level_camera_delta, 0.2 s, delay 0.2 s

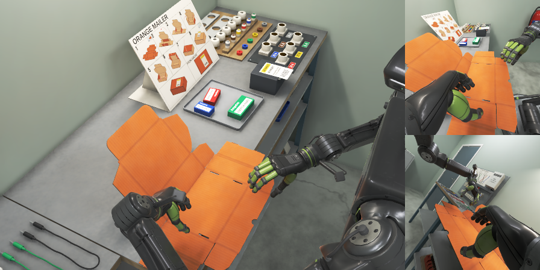R 176 908 765, -59 77 -24, -71 -64 -28, 71, tips 15 4 125, 21 90 126, 4 91 125, -12 91 122, -27 89 109. L -45 863 640, 49 87 1, 3 0 -100, 56, tips 15 -12 125, 21 -82 125, 4 -83 125, -12 -83 122, -28 -85 109. Base. Camera 1797, 0 67 74, 100 0 0

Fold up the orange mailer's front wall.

R497502502500500499501t500500500i500500500m500500500r500500500l500504499 L497502503500500499500t500500500i501500500m500500500r500500500 B503500500
